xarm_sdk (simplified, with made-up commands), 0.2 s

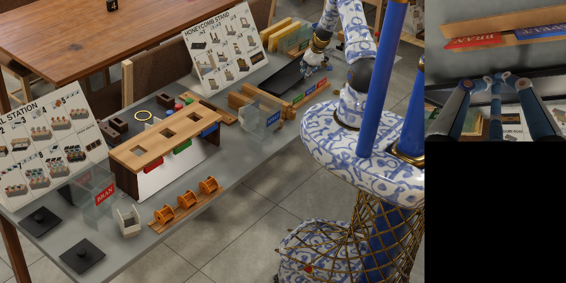R 497 -343 51, 25 -4 -97, 58 81 12, 0, tips 0 -5 146, 8 1 146, -8 7 147. Base. Camera -652 1490 1342, 54 -57 -62, -72 -69 1
arm.set_servo_cartesian([497.4, -343.0, 50.9, 173.2, 13.2, 142.6])
arm.set_gripper_position(0)
arm.move_thumb(0.0, -5.0, 145.6)
arm.move_index(7.5, 1.5, 145.8)
arm.move_middle(-8.3, 6.6, 147.1)
base.move(0.0, 0.0, 0.0)

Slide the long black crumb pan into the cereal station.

arm.set_servo_cartesian([496.8, -340.9, 68.8, 173.0, 13.4, 142.6])
arm.set_gripper_position(154)
arm.move_thumb(0.0, 16.7, 130.9)
arm.move_index(-20.2, -11.6, 123.0)
arm.move_middle(20.1, -12.3, 122.4)
base.move(0.0, 0.1, 0.0)
